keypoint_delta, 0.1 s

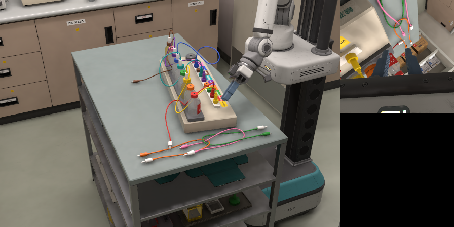R 180 795 1307, -59 64 -49, 11 -54 -84, 30. Base. Camera 924, -1 55 84, 100 3 0

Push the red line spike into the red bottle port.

R445494459541520485519509493 B500500500
